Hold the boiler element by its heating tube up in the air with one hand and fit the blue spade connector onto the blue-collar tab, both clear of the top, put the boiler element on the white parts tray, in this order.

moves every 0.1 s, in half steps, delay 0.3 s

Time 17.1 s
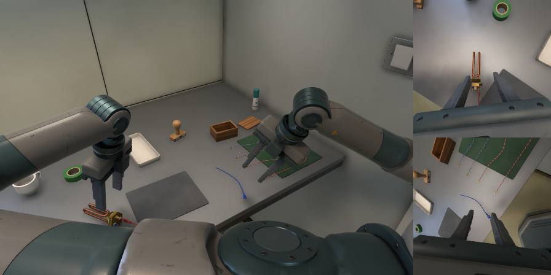C535 R529634394465590527571544445047e628609358 L431637374476597510535499594062e406563293

hold
hold
hold
L496514501500500500490
L490532504500500500487
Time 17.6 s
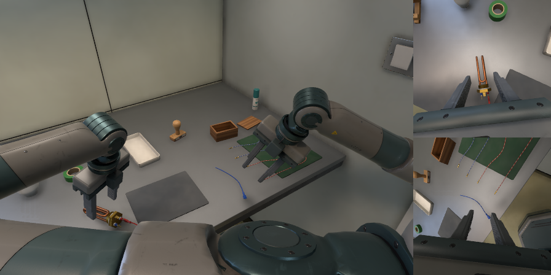C535 R529634394465590527571544445047e628609358 L427641371472595515547500588062e406561289

L485548505
L485550505500500500497
L488540505
L491528502
hold
L499504498
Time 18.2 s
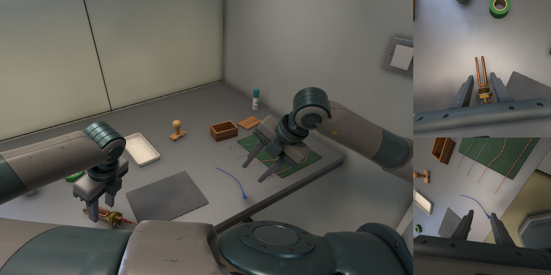C535 R529634394465590527571544445047e628609359 L425648373472595515547500588046e406562290

hold
L500498497500500500460
L502498499500500500460
L503498497500498500463
hold
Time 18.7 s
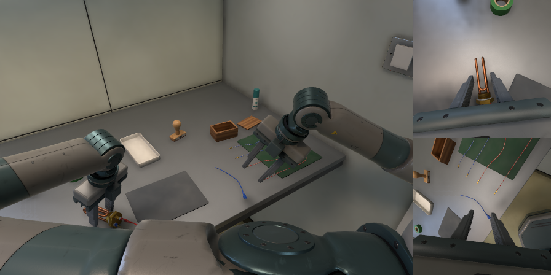C535 R529634394465590527571544445047e628609359 L424652373472595515547500588046e406563291

hold
hold
R499502496502492493487 L506476500
R498506494502484487500 L515454505500498497500
R493510492503474482500 L534430518501486492500
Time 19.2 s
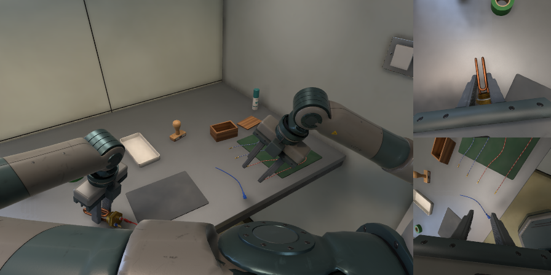C535 R529634394465590527571544445047e628609359 L424652373472595515546500589026e406563291

R492512494503470479500 L557420530497474484500
R491514492503466476500 L581420544496466480500
R489514494503466476500 L594428553494466478500
R488514492502464477500 L604438558494468481500
R488512492502464477500 L606444559496468483500e536528609
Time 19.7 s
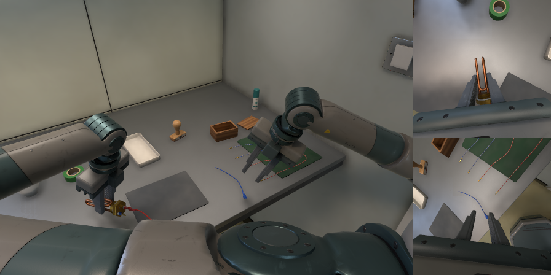C535 R528635393471593524581537455034e625605360 L428643376475596513540498592026e406563293

R488512489500464479500e457476503 L611446560494468484500e541520615
R491512489500464479500 L609448562494470484500
R492514491497464479500 L609448562493470485500
R495514494497464479500 L605448560493470485500
R493516492496464480500e461462504 L593452552494472487500
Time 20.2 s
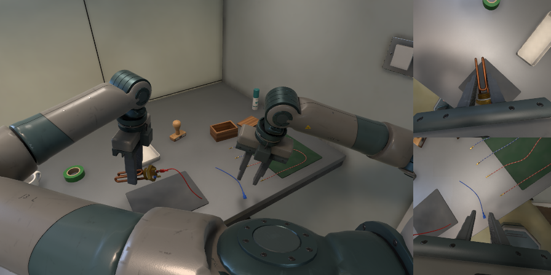C535 R525639392482596519595522480034e617597362 L450630388488599503515498599026e413569315

R498516491496466480500e468454506 L575458541495476488500
R499512493497470484500e473460505 L548470522
R503510495497476487500
hold
R503500497499492496500
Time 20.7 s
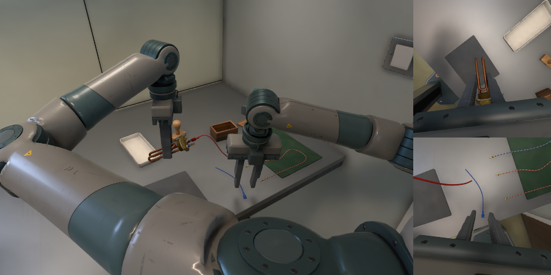C535 R523643391493599513600506507034e610590363 L471620401498600496493504600026e424571336

hold
hold
hold
hold
hold
